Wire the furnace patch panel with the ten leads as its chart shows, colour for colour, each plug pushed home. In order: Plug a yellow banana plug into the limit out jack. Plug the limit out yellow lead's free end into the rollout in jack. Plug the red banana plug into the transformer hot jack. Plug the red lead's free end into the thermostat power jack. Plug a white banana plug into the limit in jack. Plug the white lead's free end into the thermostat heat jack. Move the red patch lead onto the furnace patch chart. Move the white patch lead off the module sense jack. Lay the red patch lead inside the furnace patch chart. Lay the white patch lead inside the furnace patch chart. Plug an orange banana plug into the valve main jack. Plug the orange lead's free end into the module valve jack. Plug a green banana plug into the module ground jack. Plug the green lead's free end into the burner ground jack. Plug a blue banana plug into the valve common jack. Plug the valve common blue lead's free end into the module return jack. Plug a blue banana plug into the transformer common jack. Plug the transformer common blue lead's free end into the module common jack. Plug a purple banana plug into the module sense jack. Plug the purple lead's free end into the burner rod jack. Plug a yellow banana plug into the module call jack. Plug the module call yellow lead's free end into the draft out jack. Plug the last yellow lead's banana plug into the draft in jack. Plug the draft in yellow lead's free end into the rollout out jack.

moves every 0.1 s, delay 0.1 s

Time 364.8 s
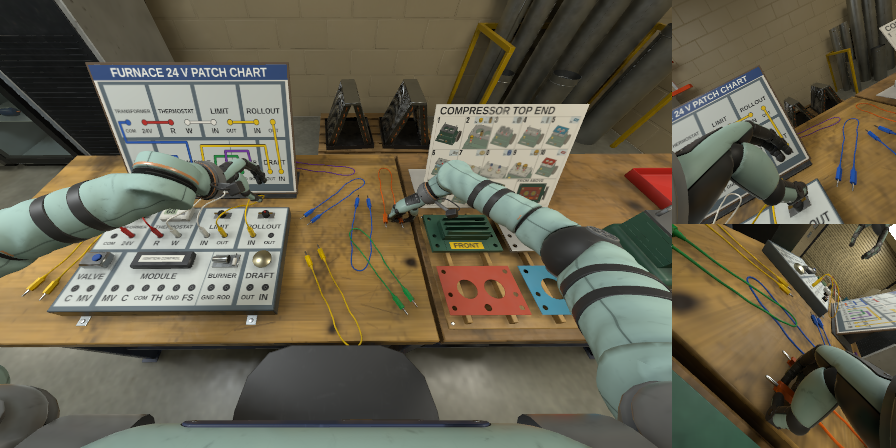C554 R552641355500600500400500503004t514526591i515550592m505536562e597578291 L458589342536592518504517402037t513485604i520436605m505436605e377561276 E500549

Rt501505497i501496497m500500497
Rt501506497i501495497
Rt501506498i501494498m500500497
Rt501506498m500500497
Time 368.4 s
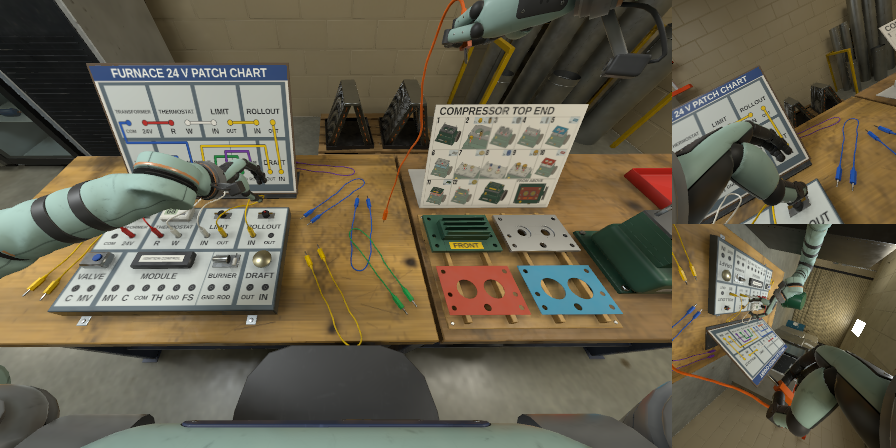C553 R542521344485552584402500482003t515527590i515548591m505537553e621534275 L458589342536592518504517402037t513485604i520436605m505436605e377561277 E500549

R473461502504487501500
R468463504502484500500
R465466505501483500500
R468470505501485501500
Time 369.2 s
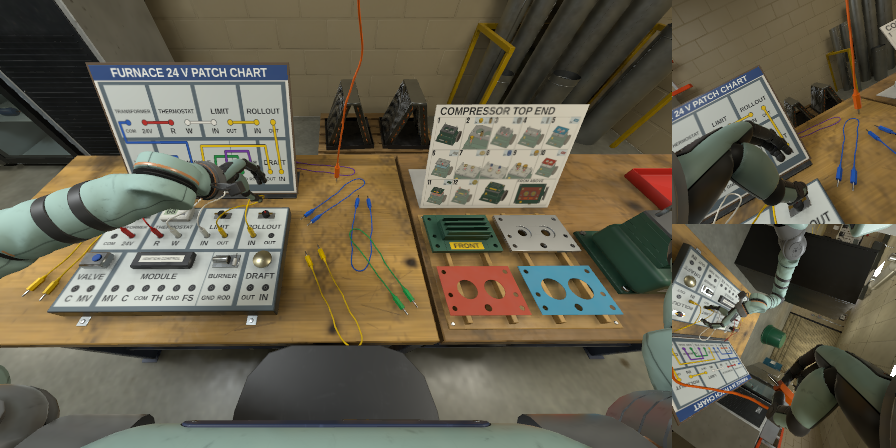C554 R518494347452548574416501445003t515527591i515548591m505537553e597523297 L458589342536592517505517402037t513485604i520436605m505436605e377561276 E500549

hold
R501499498500500501500
R501499499
hold
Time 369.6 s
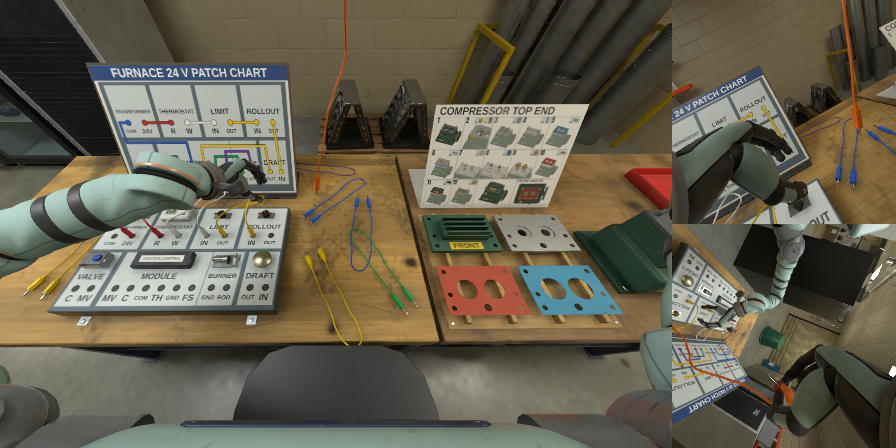C554 R517494348451547573417500445003t515527591i515548591m505537553e595523298 L458589342536592517504517402037t513485604i520436605m505436605e377561276 E500549

hold
hold
hold
hold
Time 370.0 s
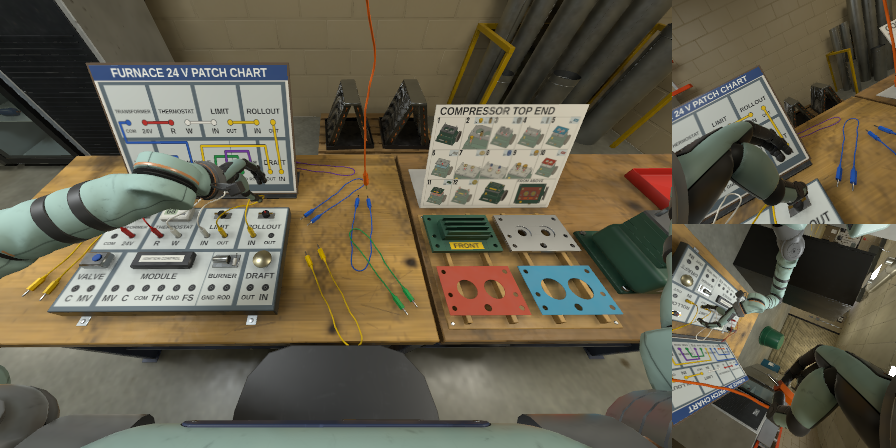C554 R517494348451547573417500445003t515527591i515548591m505537553e595523298 L458589342536592517504517402037t513485604i520436605m505436605e377561276 E500549

hold
hold
hold
hold
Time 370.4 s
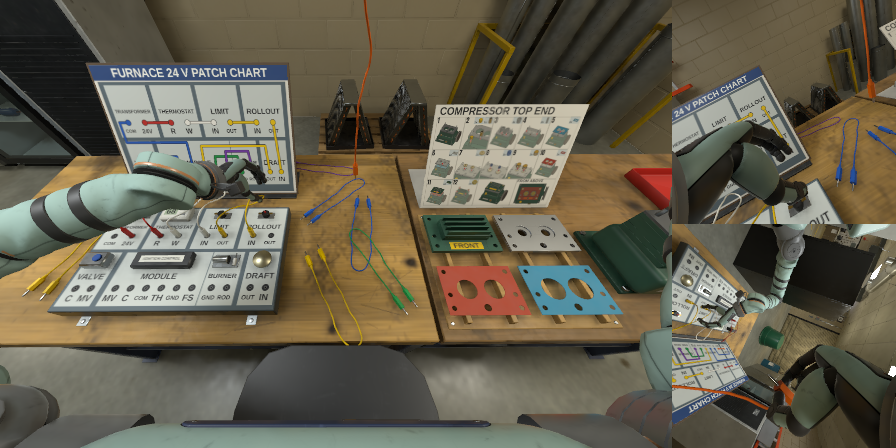C554 R517494348451547573417500445003t515527591i515548591m505537553e595523298 L458589342536592517504517402037t513485604i520436605m505436605e377561276 E500549

hold
hold
hold
hold
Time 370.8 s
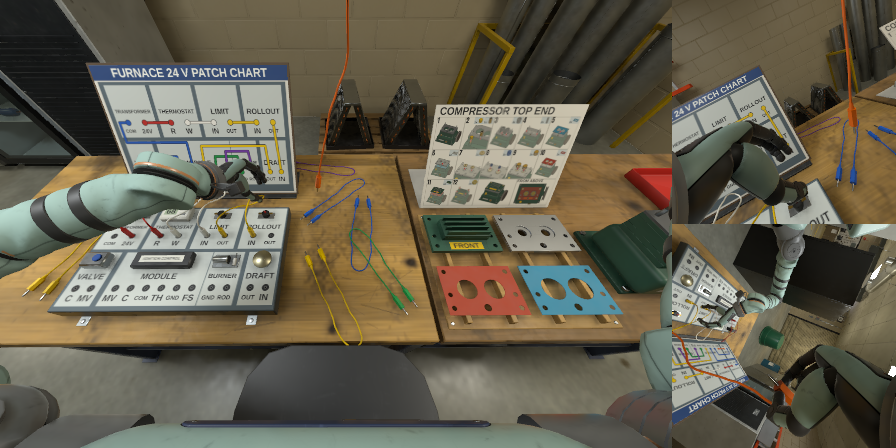C554 R517494348451547573417500445003t515527591i515548591m505537553e595523298 L458589342536592517504517402037t513485604i520436605m505436605e377561276 E500549

hold
hold
hold
hold
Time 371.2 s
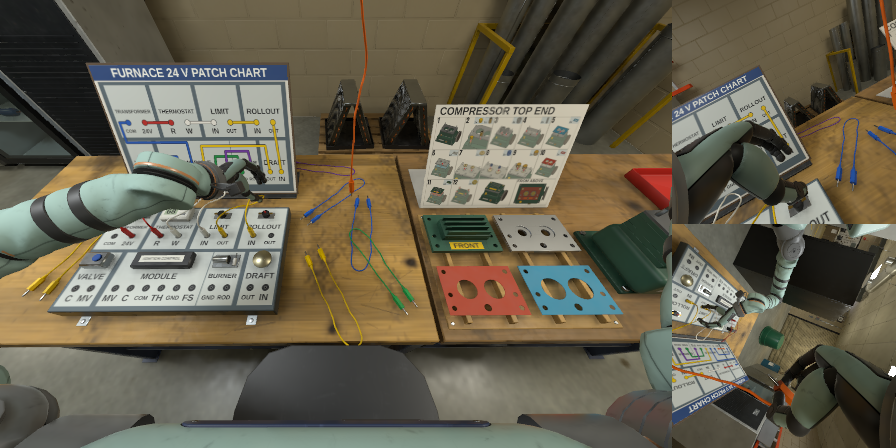C554 R517494348451547573417500445003t515527591i515548591m505537553e595523298 L458589342536592517504517402037t513485604i520436605m505436605e377561276 E500549

hold
hold
hold
hold
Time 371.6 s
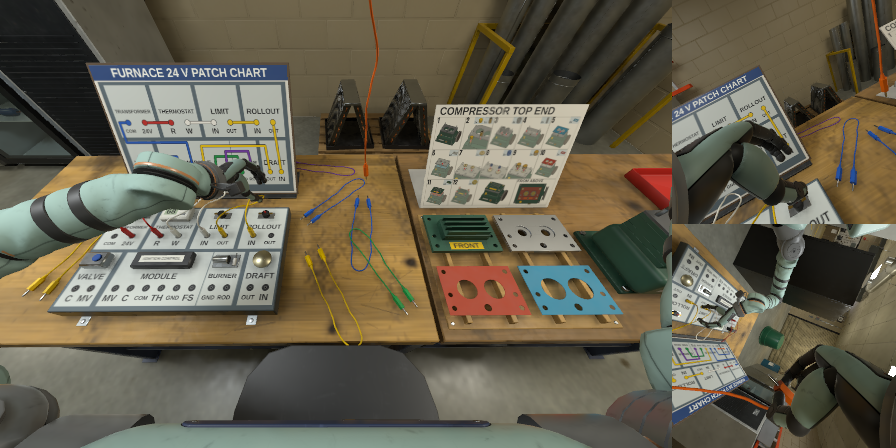C554 R517494348451547573417500445003t515527591i515548591m505537553e595523298 L458589342536592517504517402037t513485604i520436605m505436605e377561276 E500549

hold
hold
hold
hold
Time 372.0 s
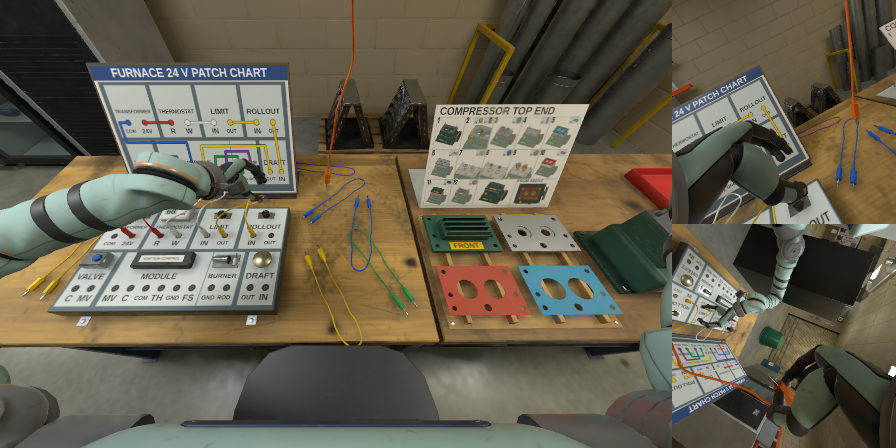C554 R517494348451547573417500445003t515527591i515548591m505537553e595523298 L458589342536592517504517402037t513485604i520436605m505436605e377561276 E500549

hold
hold
hold
hold
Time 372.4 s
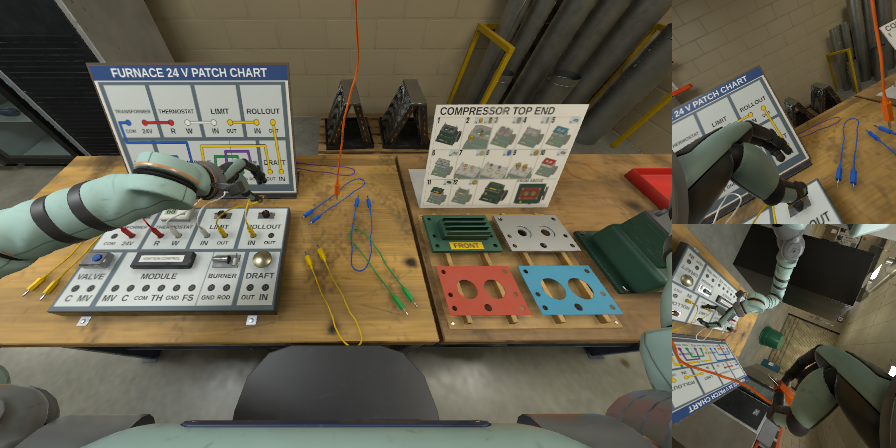C554 R517494348451547573417500445003t515527591i515548591m505537553e595523298 L458589342536592517504517402037t513485604i520436605m505436605e377561276 E500549

hold
hold
hold
hold
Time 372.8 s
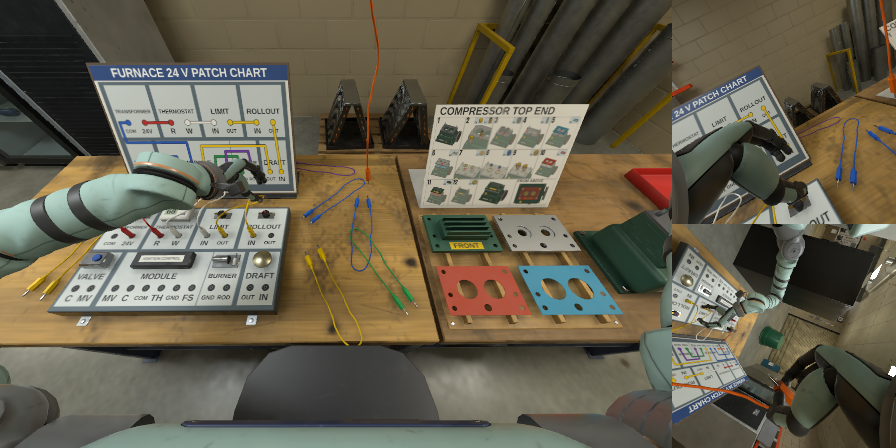C554 R517494348451547573417500445003t515527591i515548591m505537553e595523298 L458589342536592517504517402037t513485604i520436605m505436605e377561276 E500549

hold
hold
hold
hold
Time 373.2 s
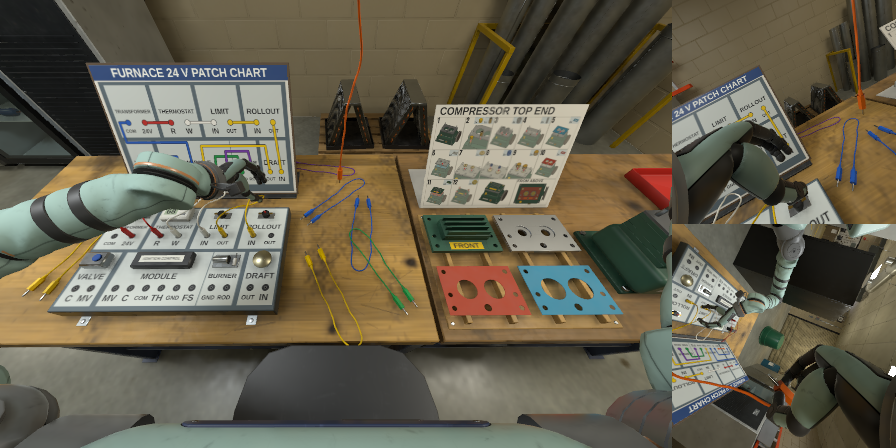C554 R517494348451547573417500445003t515527591i515548591m505537553e595523298 L458589342536592517504517402037t513485604i520436605m505436605e377561276 E500549

hold
hold
hold
hold
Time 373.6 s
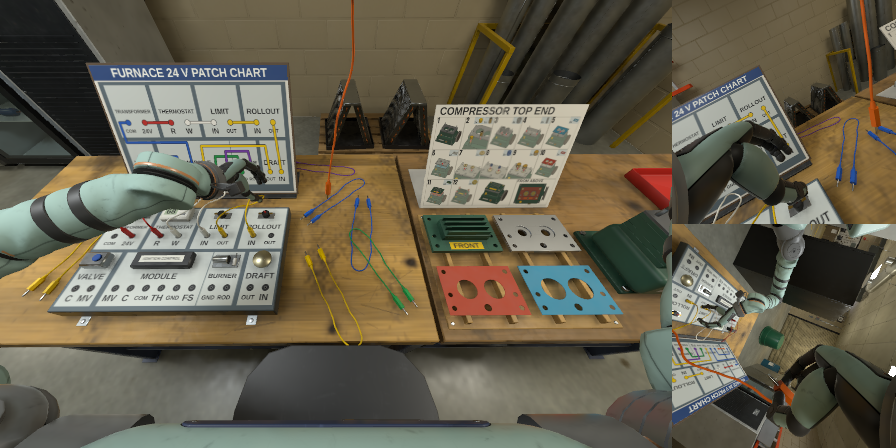C554 R517494348451547573417500445003t515527591i515548591m505537553e595523298 L458589342536592517504517402037t513485604i520436605m505436605e377561276 E500549

hold
hold
hold
hold
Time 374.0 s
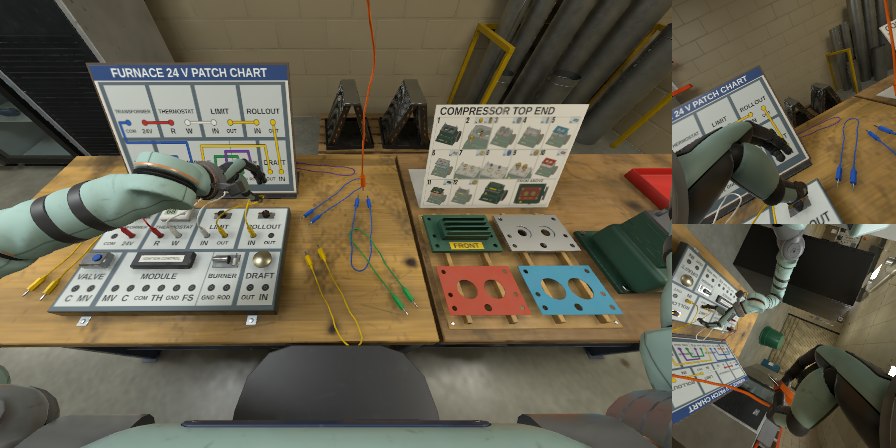C554 R517494348451547573417500445003t515527591i515548591m505537553e595523298 L458589342536592517504517402037t513485604i520436605m505436605e377561276 E500549

hold
hold
hold
hold
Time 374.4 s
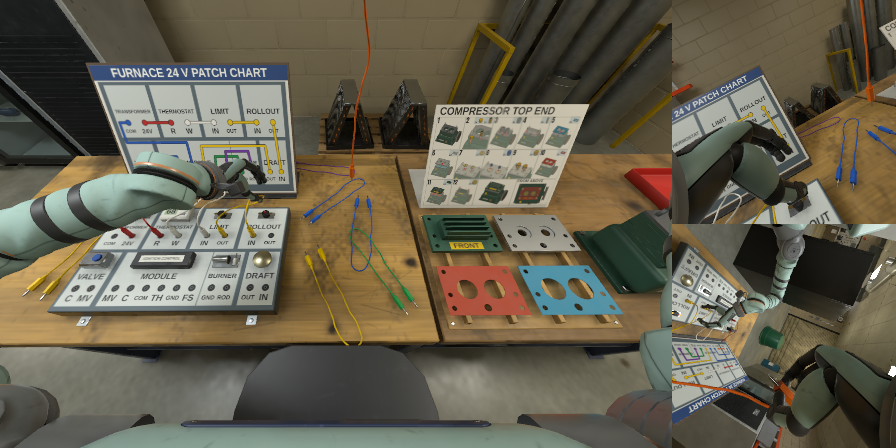C554 R517494348451547573417500445003t515527591i515548591m505537553e595523298 L458589342536592517504517402037t513485604i520436605m505436605e377561276 E500549

hold
hold
hold
hold
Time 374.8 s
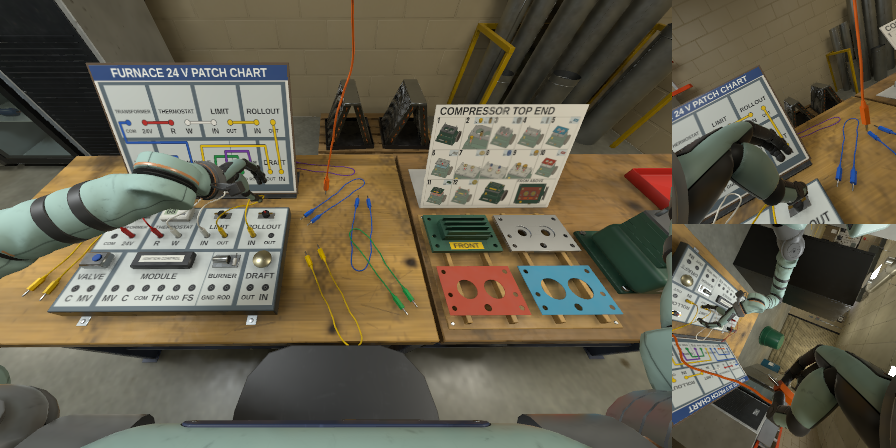C554 R517494348451547573417500445003t515527591i515548591m505537553e595523298 L458589342536592517504517402037t513485604i520436605m505436605e377561276 E500549

hold
hold
hold
hold
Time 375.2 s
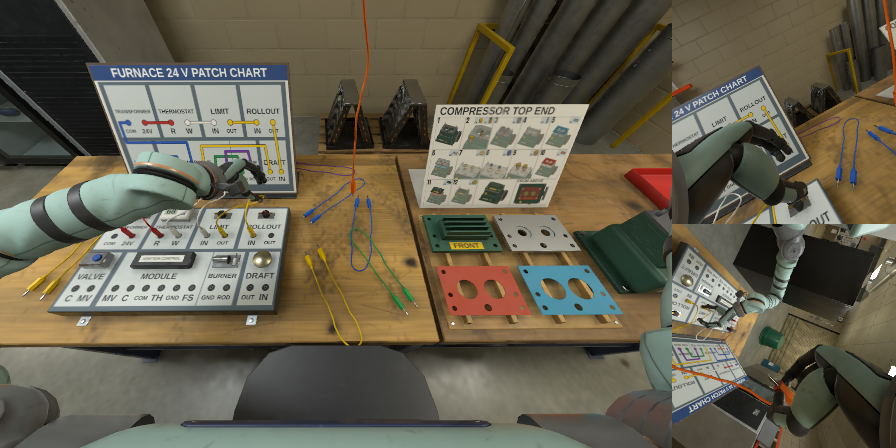C554 R517494348451547573417500445003t515527591i515548591m505537553e595523298 L458589342536592517504517402037t513485604i520436605m505436605e377561276 E500549

hold
hold
hold
hold
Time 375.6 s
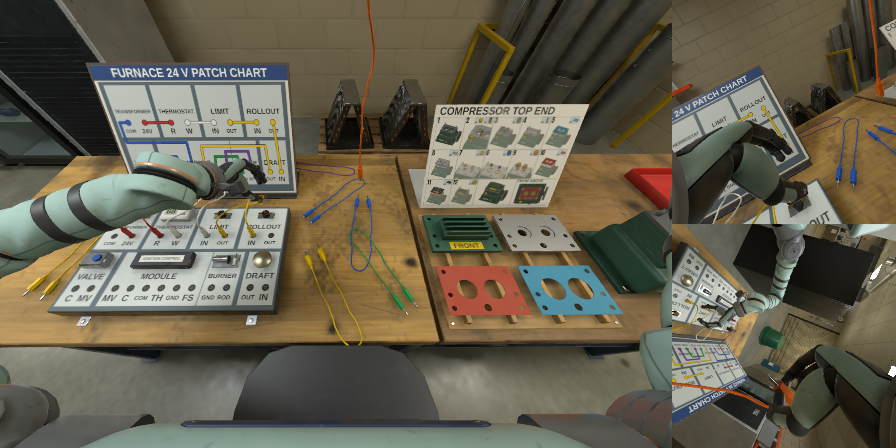C554 R517494348451547573417500445003t515527591i515548591m505537553e595523298 L458589342536592517504517402037t513485604i520436605m505436605e377561276 E500549

hold
hold
hold
hold
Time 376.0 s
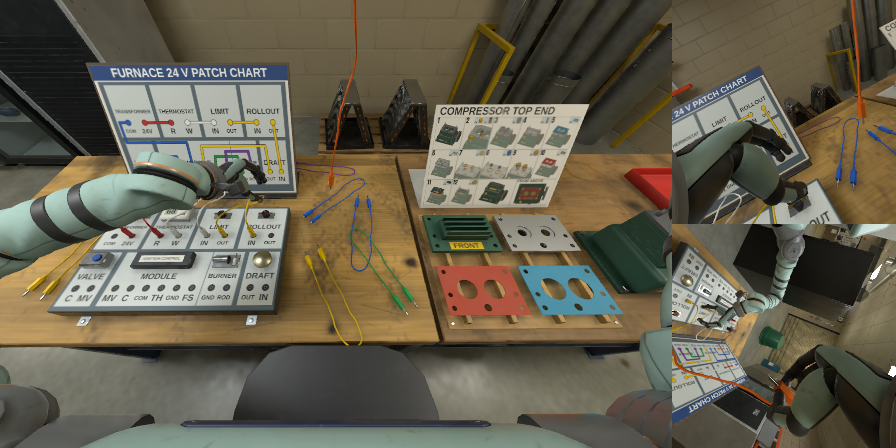C554 R517494348451547573417500445003t515527591i515548591m505537553e595523298 L458589342536592517504517402037t513485604i520436605m505436605e377561276 E500549

hold
hold
hold
hold
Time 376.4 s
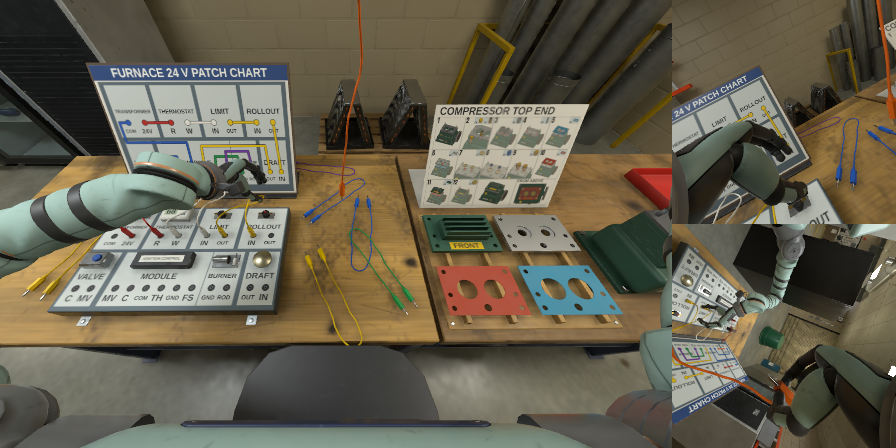C554 R517494348451547573417500445003t515527591i515548591m505537553e595523298 L458589342536592517504517402037t513485604i520436605m505436605e377561276 E500549

hold
hold
hold
hold
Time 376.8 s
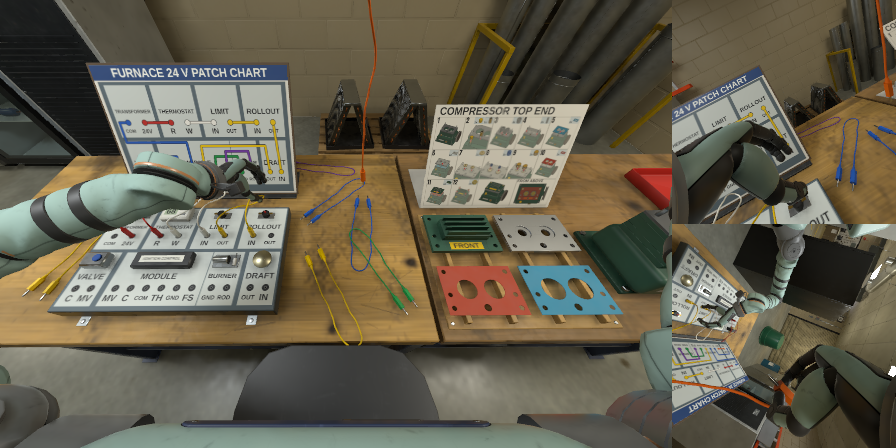C554 R517494348451547573417500445003t515527591i515548591m505537553e595523298 L458589342536592517504517402037t513485604i520436605m505436605e377561276 E500549

hold
hold
hold
hold
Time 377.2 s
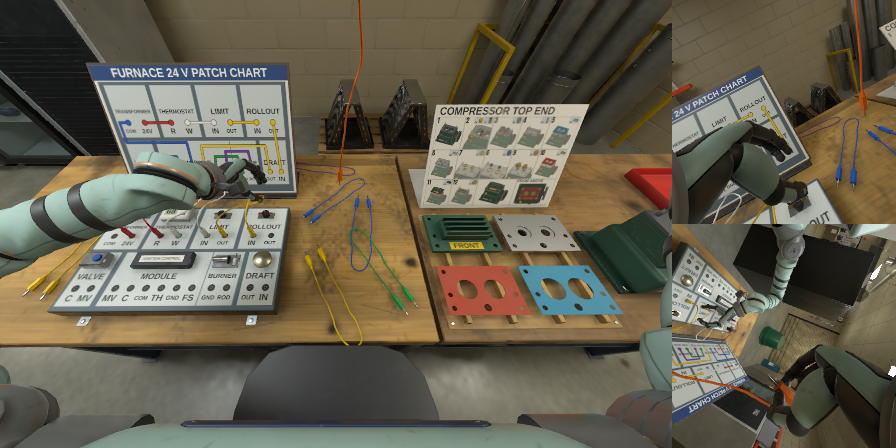C554 R517494348451547573417500445003t515527591i515548591m505537553e595523298 L458589342536592517504517402037t513485604i520436605m505436605e377561276 E500549

hold
hold
hold
hold
